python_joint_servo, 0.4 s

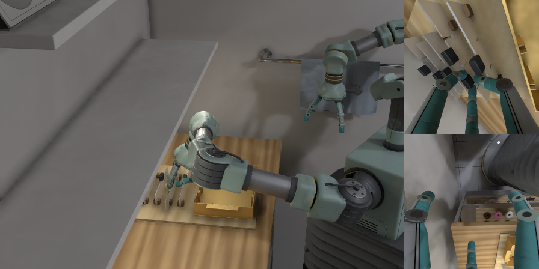R joints -18 144 27 121 -67 77 111, 370 -259 1021, 0 0 -100, 0 100 0, 142, tips 0 -82 147, 71 41 147, -71 41 147. L joints 110 40 -109 94 -131 97 -123, 615 291 931, 37 24 -90, -75 -49 -44, 20, tips 0 13 146, 18 -9 152, -18 -8 152. Torso joints 251. Base. Camera -451 1290 1911, 60 -64 -48, -74 -67 -3
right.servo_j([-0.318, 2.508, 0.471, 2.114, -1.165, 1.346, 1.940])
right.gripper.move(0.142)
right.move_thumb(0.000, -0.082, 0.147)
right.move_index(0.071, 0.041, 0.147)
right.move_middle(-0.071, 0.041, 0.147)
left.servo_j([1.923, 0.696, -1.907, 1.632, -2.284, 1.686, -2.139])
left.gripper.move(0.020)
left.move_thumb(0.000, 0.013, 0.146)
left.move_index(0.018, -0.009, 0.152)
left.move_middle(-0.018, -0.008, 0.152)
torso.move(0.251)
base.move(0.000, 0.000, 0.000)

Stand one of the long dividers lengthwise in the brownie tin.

right.servo_j([-0.315, 2.507, 0.471, 2.116, -1.165, 1.346, 1.940])
left.servo_j([1.965, 0.711, -1.910, 1.697, -2.326, 1.699, -2.092])
left.gripper.move(0.005)
left.move_index(0.004, -0.006, 0.148)
left.move_middle(-0.004, -0.005, 0.148)
